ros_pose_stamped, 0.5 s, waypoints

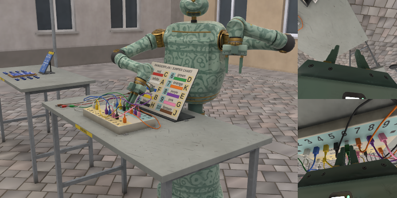R 513 -144 934, 51 -18 -84, 32 95 -1, 14. L 372 378 1145, 16 5 -99, -35 94 -1, 50. Base. Camera 1866 924 1395, -80 -55 -24, -57 82 -1
right_pose: {position: {x: 0.5134, y: -0.1441, z: 0.9339}, orientation: {x: 0.156, y: 0.946, z: -0.049, w: 0.279}}
right_gripper: {position: 0.0140}
left_pose: {position: {x: 0.3724, y: 0.3783, z: 1.1453}, orientation: {x: -0.177, y: 0.981, z: 0.012, w: 0.082}}
left_gripper: {position: 0.0502}
base: {forward: 0.0000, left: 0.0000, turn_left: 0.000}

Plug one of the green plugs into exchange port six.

right_pose: {position: {x: 0.5130, y: -0.1446, z: 0.9195}, orientation: {x: 0.155, y: 0.946, z: -0.049, w: 0.279}}
right_gripper: {position: 0.0000}
left_pose: {position: {x: 0.3723, y: 0.3782, z: 1.1454}, orientation: {x: -0.177, y: 0.981, z: 0.012, w: 0.082}}
